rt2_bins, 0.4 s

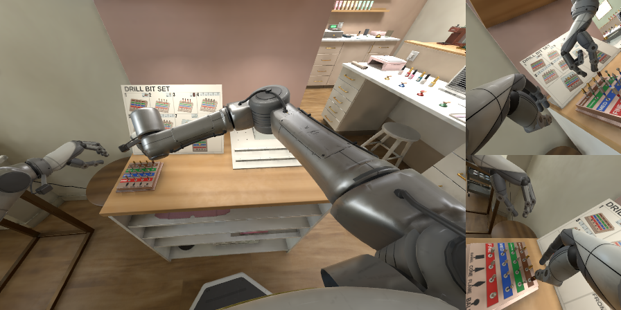R 648 208 72, 6 4 -100, 82 57 7, 5, tips 16 35 135, 17 65 136, 7 47 80, -11 43 71. L 669 382 76, 47 -33 -82, -67 47 -57, 15, tips 16 -35 134, 24 -66 136, 6 -66 135, -11 -67 131. Base. Head -14 45. Camera 134 -17 519, 68 -17 -71, -24 -97 0

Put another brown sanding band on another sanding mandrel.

0 124 93 140 128 128 138 239 128 128 128 127 129 128 128 128 128 128 128 128 128 128 128 128 128 128 220 128 128 128 128 128 128 128 128 128 128 128 128 128 128 128 128 128
